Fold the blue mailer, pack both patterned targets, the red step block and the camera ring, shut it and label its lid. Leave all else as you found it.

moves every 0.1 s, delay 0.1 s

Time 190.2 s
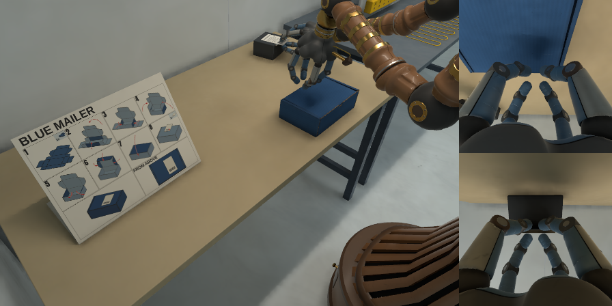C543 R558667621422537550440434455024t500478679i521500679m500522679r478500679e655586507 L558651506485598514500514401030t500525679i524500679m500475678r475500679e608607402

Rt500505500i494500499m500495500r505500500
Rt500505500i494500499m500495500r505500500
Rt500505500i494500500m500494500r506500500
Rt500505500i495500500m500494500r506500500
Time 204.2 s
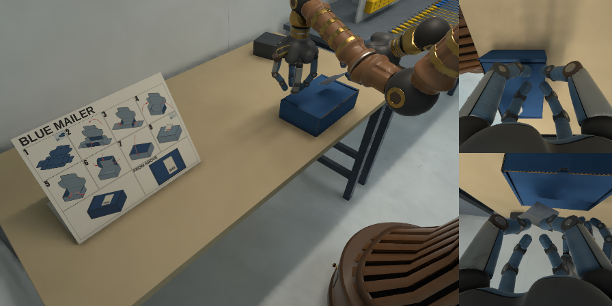C543 R595637503459566563411457487029t500475679i524500679m500524679r475500679e726609464 L547653499500600500400500501029t500525679i524500678m500476678r475500679e595602409

Le489499495
Le489499495
Le488498495
Le488498495
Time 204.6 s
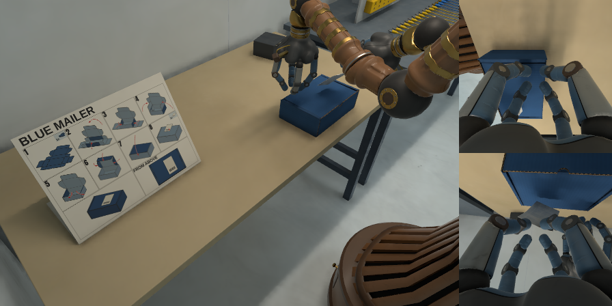C543 R595637503459566563411457487029t500475679i525500679m500524679r475500679e726609464 L547653499500600500400500501029t500525679i524500678m500476678r475500679e591602407

Le488498495
Le487498495
Ri500499500 Le486497495
Le486496496
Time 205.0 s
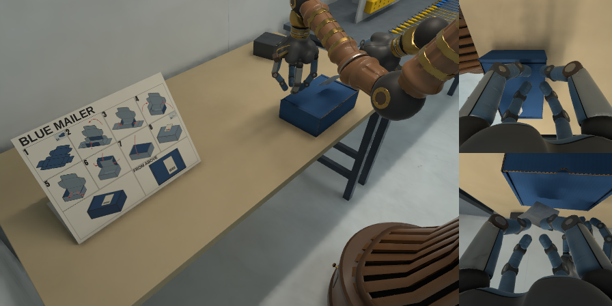C543 R595637503459566563411457487029t500475679i525500679m500524679r475500679e726609464 L547653499500600500400500501029t500525679i524500678m500476678r475500679e586602404

Le486496496
Le485496495
Le484495495
Ri500501500 Le483495495
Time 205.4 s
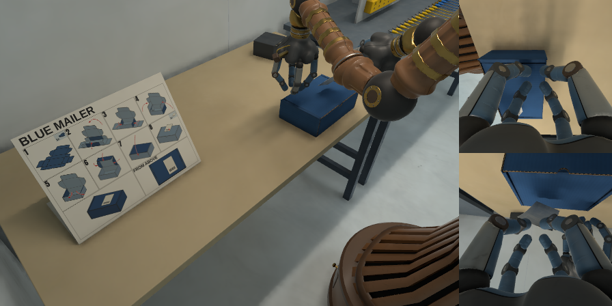C543 R595637503459566563411457487029t500475679i525499679m500524679r475500679e726609464 L547653499500600500400500501029t500525679i524500678m500476678r475500679e580600402

Le483494495
Le482493495
Ri499500500 Le481492496
Le480492496
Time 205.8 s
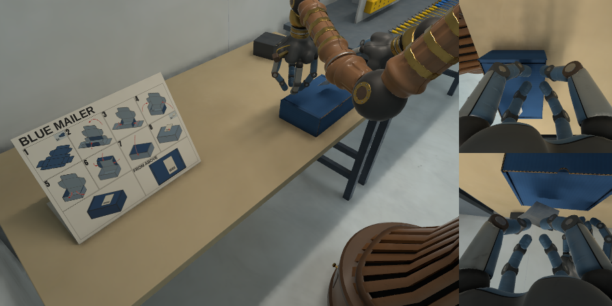C543 R595637503459566563411457487029t500475679i525500679m500524679r475500679e726609464 L547653499500600500400500501029t500525679i524500678m500476678r475500679e573598400

Le483493497
hold
hold
R499500498501500499500
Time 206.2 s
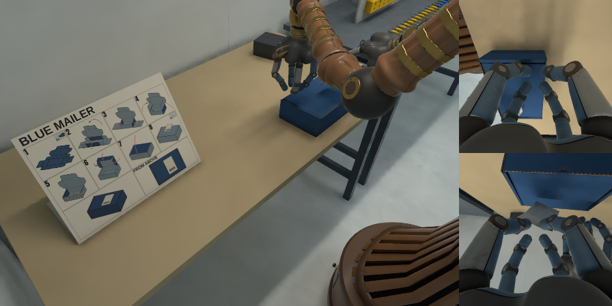C543 R594637503459566563411457487029t500475679i524500679m500524679r475500679e726609464 L547653499500600500400500501029t500525679i524500678m500476678r475500679e567596398

R491504495505500496500
R483508492510499493500
R478509491512499491500i501500500
R479509490512499491500 L501499500
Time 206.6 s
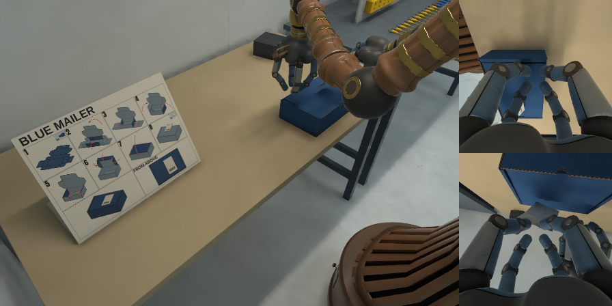C543 R591638502462563568409463484029t500475679i524500679m500524679r475500679e720610463 L547653499500600500400500501029t500525679i524500678m500476678r475500679e567596398

R482510491510499492500 L505499503
R486512493508500494500 L511499507
R493513496504500497500 L516499511
R499514499500500498500 L519499514
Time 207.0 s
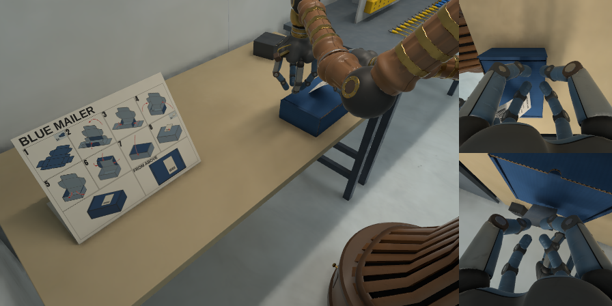C543 R582643499469556577405478478029t500475679i525500679m500524679r475500679e707611459 L549653501501600500400501501029t500525679i524500678m500476678r475500679e567595399

R502513500 L520500514
R502511499 L520501512
R502510498499499500500 L520503511
R502509498 L520504509
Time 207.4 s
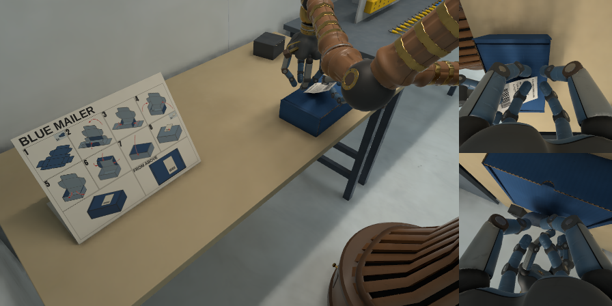C543 R582649498470556577405479478029t500475679i525500679m500524679r475500679e706611458 L557653507500600499400500501029t500525679i524500678m500476678r475500679e568595404

R502509499499500500500 L520504508
R502509499 L520504508
R502507498499500499500 L517507507
R502504498i499500500 L513510505
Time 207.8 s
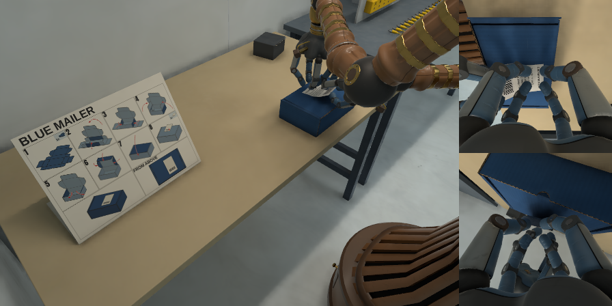C543 R582653498470557576405479478029t500475679i525500679m500524679r475500679e706611459 L566655511500600499400500501029t500525679i524500678m500476678r475500679e570594408

R501501499 L509512502
L506513500
L505514500
L504513500
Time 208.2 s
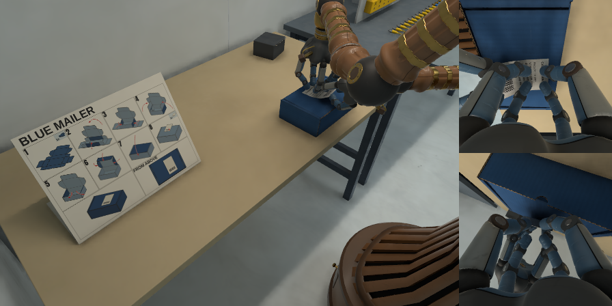C543 R583655498471558576404480478029t500475679i524500679m501524679r475500679e706611459 L570661513500600499400500501029t500525679i524500678m500476678r475500679e573595409

R500499500 L503508499
Rm497502500 Lt500501501i502499501m499498501
Ri499499499 Lr499500501
Rm496504501 Li503498502m499498502
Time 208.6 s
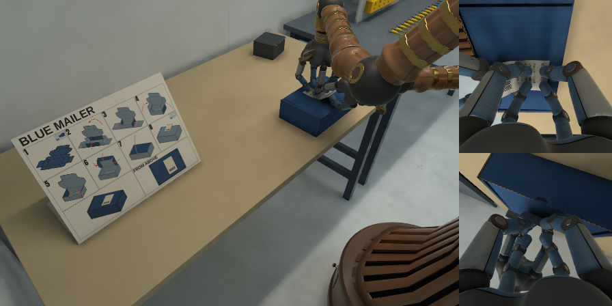C543 R583655498471558576404480478028t500475679i526500680m502523678r475500679e706611459 L570663513500600500400500501027t500524678i523501678m501477678r476500678e573595409

Ri498499499 Lm499497502
Rm496505502 Lt500502502i504498502
Rm496505502 Lr498500502
Lm498497502
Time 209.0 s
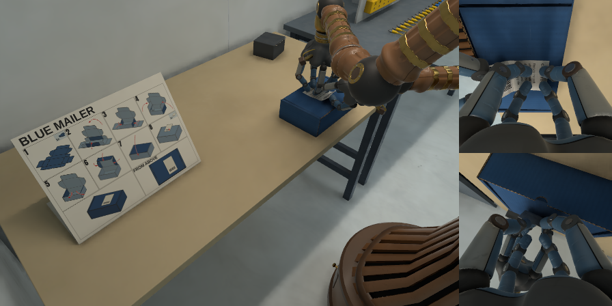C543 R583655498471558576404480478028t500475679i526499679m501523678r475500679e706611459 L570662513500600500400500501027t500524678i523501678m501477678r476500678e573595409

R502500500497500503500i500501500m496505502 Lt500503502i504498502
R503501501494501506500m496505502 Li504498501m499497501
R503501502493501508500 Lt500504502
R504501502492500508500 Li504498501
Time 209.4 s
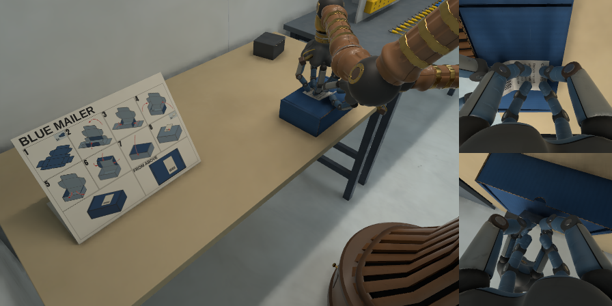C543 R583655497468560573405475479031t500475679i524500679m500526679r475500679e709611459 L570662513500600500400500501028t500523679i524500679m500476679r476500679e573595409

R504501502492500508500m496502501 Lr497501502
R504501502492501508500
R504502501493501507500m497501500 Lt500505502
R504502500493500507500m498500500e514498507 Lm500498501r496500502
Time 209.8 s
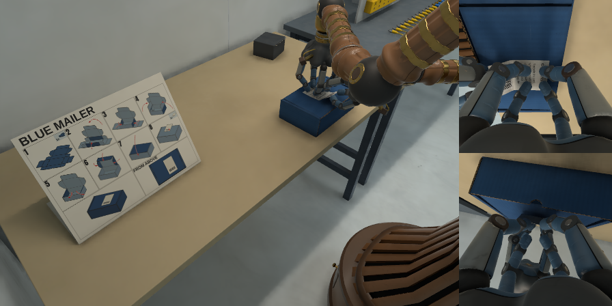C543 R584656497461564566409462483032t500475679i524500679m498527680r475500679e715611461 L570662513500600500400500501029t500524679i525500679m499475679r476500679e573595409

R504502499493500507500m500499500e514497508
R505501499493500507500m502498499
R505501499493500507500m503498499 Lt500505502
R505502499493500507500 Lr495500502
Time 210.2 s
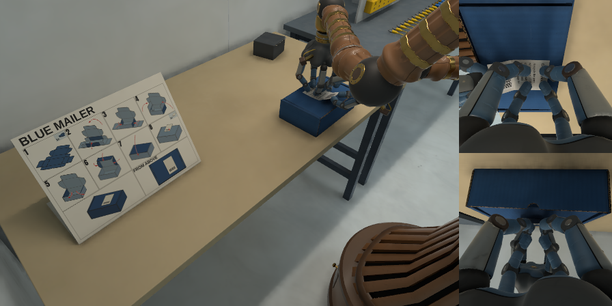C543 R585657497454566560414451488032t500475679i524500679m497526680r475500679e721609464 L570662513500600500400500501029t500524679i525500679m499475679r476500679e573595409

R503501499495500505500
Li502499501r495499502
R500499500 Lm501498501
Lr494499502
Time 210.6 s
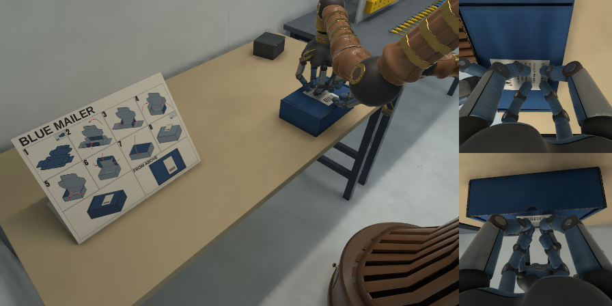C543 R586657496450567555417444492031t500475679i524500679m499525679r475500679e726609465 L571662513500600500400500501029t500524678i525500679m499475679r476501679e573595409

hold
hold
R517494490 Lt500505503
R535488484500499499500 Li501499501r495499502
R547489499499498498500
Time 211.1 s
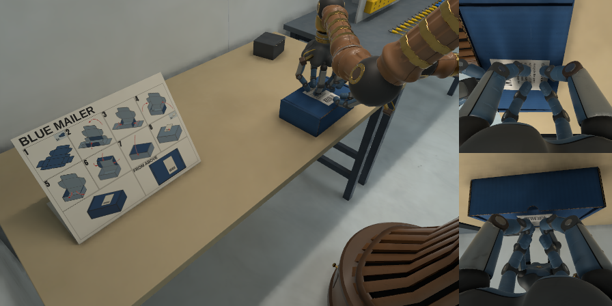C543 R589656495450567555417444492031t500475679i524500679m499525679r475500679e728608465 L570662513500600500400500501029t500524678i525500679m499475679r475500678e573595409

R552493519498498497500e548483515 Lt500506503
R553496533498498496500e550479517
R552497539498498495500e548476516 Lm501498501
R551497542497498495500e547473516
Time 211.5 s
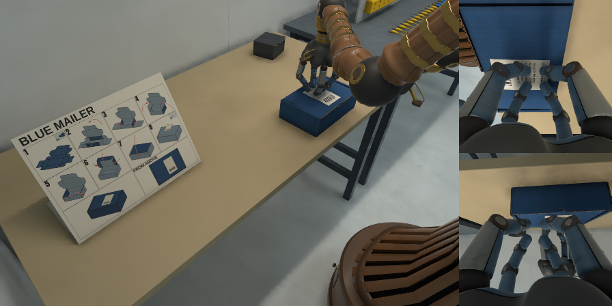C543 R611653500451570552415448490031t500475679i524500679m499525679r475500679e749601471 L571662513499600500400499501030t500524679i525500679m500475679r474500679e573595409

R550497541497497496500e544472517
R544497536498497496500e538473516
R535498528498498497500e528477513 Lr497499503
R520498516e515486507 Li501500500
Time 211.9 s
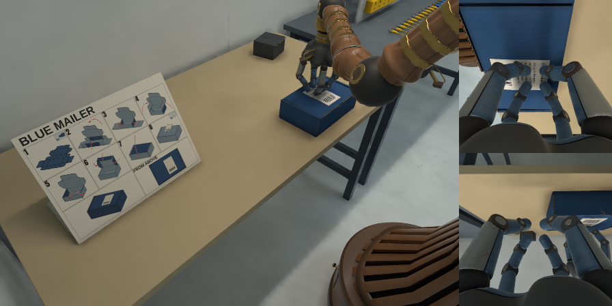C543 R632652518454575546412453489030t500475679i524500679m499525679r475500679e768588478 L571662513499600500400499500030t500524679i525500679m500475679r474500679e573595409

Re504496502
R500499499501500499500 L501508498t500506502m501499500r496498502
R499500499 Li499500500
Lm500499500
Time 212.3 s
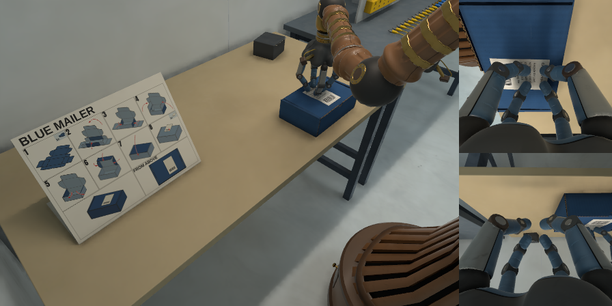C543 R638652522454577545412454489030t500475679i524500679m499525679r475500679e772585480 L571662513499600501400499500031t500525679i526500679m501475679r475501679e573595409

hold
Li499500500
L501504498499500499500t500505503m499500501
L501498498499499499500
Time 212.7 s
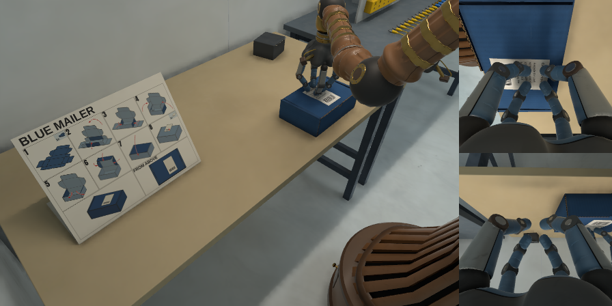C543 R638652522455577546412455489030t500475679i524500679m499525679r475500679e772585480 L571662513499600501400499500031t500525679i525500679m501474679r475501679e573595409

L501495497499495499500m499501500r496497502
L501496497500490500500m500501499
L502497497500487500500t500497499r502501499
L502498497500486500500t500495498r503502498
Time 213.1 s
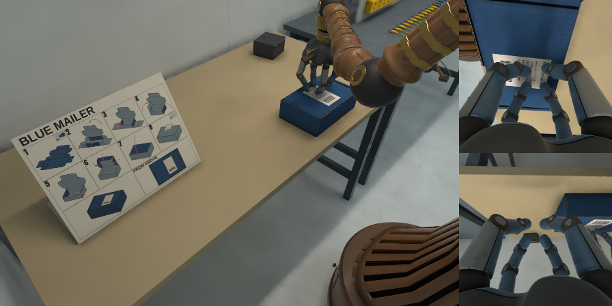C543 R637652522455577545412455489030t500475679i524500679m499525679r475500679e772585480 L571661513500600500401500490035t500530682i525500679m500475679r472498681e574596409

L501498497500486500500t500496498
L501498497500486500500
L501498498500486500500t500499499
L501498498500486500500
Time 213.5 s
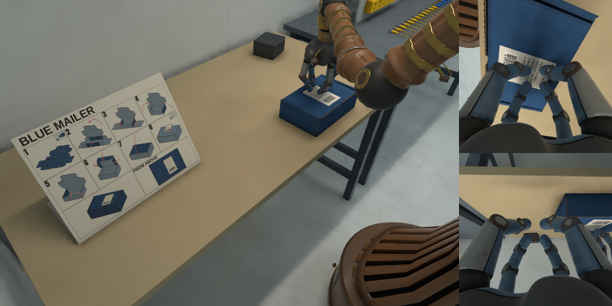C543 R638652522455577546412455489030t500475679i524500679m499525679r475500679e772585480 L572661512500600500404500471030t500525679i525500679m500475679r475500679e577597408

L502502497500489500500
L501507498500494500500
L500507498
hold
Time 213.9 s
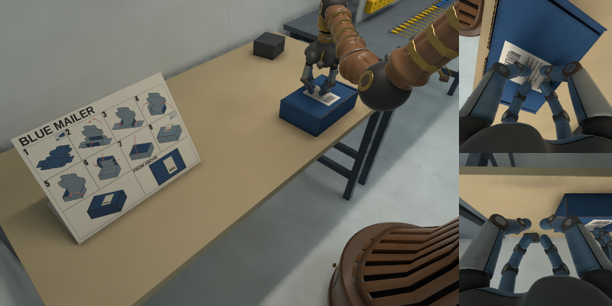C543 R638652522455577546412455489030t500475679i524500679m499525679r475500679e772585480 L572662512500600499410500456030t500525679i525500679m500475679r475500679e579598408

L502498497
L505493494
L510492489e503504491
L515495483500499500500
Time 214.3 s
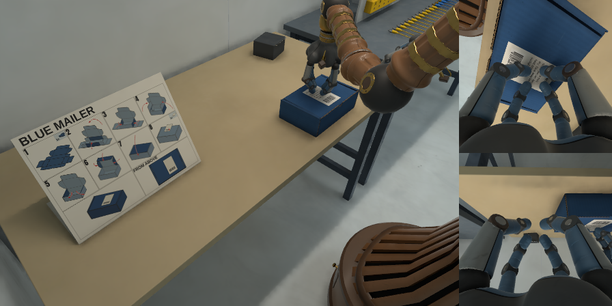C543 R638652522455577545412455489030t500475679i524500679m499525679r475500679e772585480 L574661510500600500410500456030t500525679i525500679m500475679r475500679e579599407

L516500482
L514504485500500500500
L509507490
L504510495
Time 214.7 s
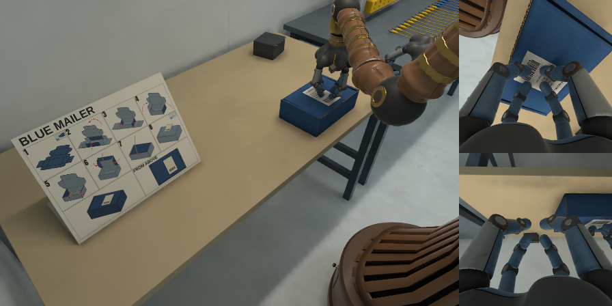C543 R638652522455577546412455489030t500475679i524500679m499525679r475500679e772585480 L580661504500600500411500455030t500525679i525500679m500475679r475500679e585602401

L500508498
hold
hold
L499489498t500501501
L496475495
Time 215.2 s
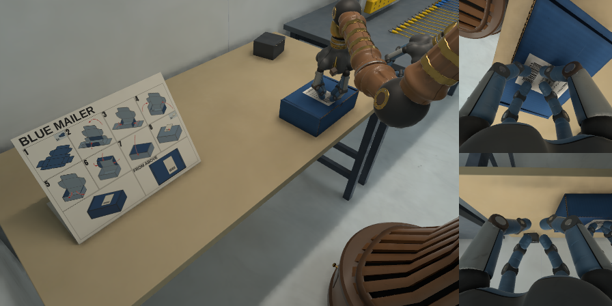C543 R638652522455577546412455489030t500475679i524500679m499525679r475500679e772585480 L581663503500600500411500455029t500524678i525500679m500475679r476500678e586603400

L484473484500498500500
L471480471500497500500
L460484461500496500500
L453485455499495500500
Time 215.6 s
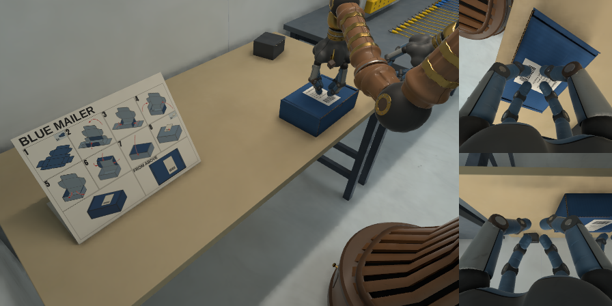C543 R638652522455577545412455489030t500475679i524500679m499525679r475500679e772585480 L576654499500600500411500453030t500525679i524500679m500475679r475500679e587604395

L451487454499494500500
L452488455499494500500
L458489460499495500500
L466490467499497500500
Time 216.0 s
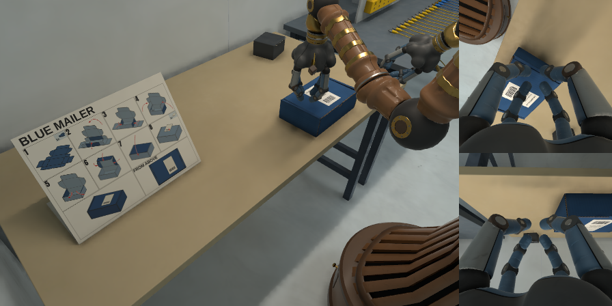C543 R638652522455577545412455489030t500475679i524500679m499525679r475500679e772585480 L553647478500600501416501446030t500525679i524500679m500475679r475500679e592607386

L480494480498498501500
hold
hold
L500500499500500500500
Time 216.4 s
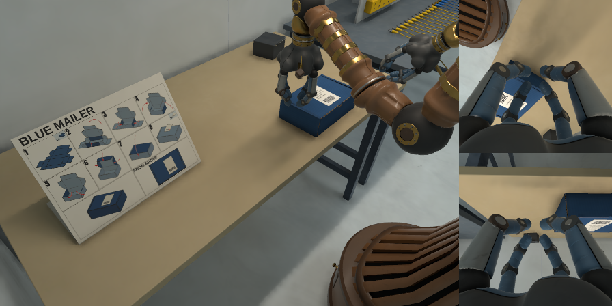C543 R638652522455577546412455489030t500475679i524500679m499525679r475500679e772585480 L544645469500600500418500443030t500525679i525500679m500475679r475500679e592608383

hold
hold
hold
hold
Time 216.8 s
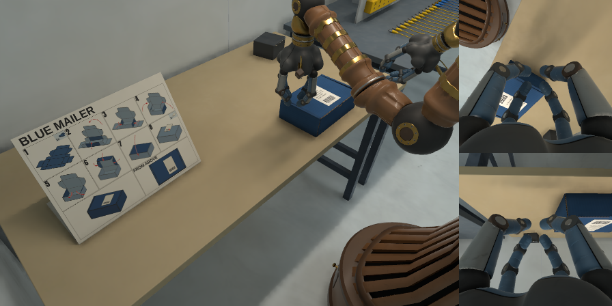C543 R638652522455577546412455489030t500475679i524500679m499525679r475500679e772585480 L544645469500600500418500443030t500525679i524500679m500475679r475500679e592608383

hold
hold
hold
hold
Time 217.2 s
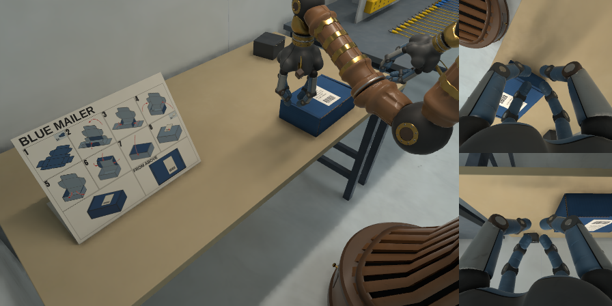C543 R638652522455577546412455489030t500475679i524500679m499525679r475500679e772585480 L544645469500600500418500443030t500525679i524500679m500475679r475500679e592608383

hold
hold
hold
hold
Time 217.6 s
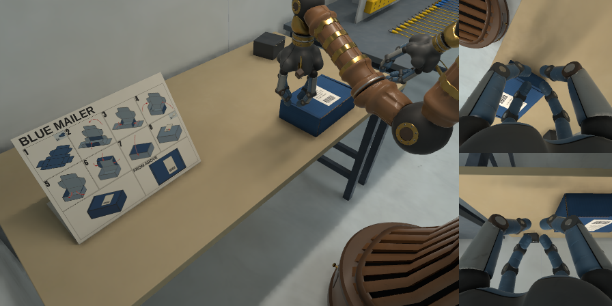C543 R638652522455577546412455489030t500475679i524500679m499525679r475500679e772585480 L544645469500600500418500443030t500525679i524500679m500475679r475500679e592608383

done
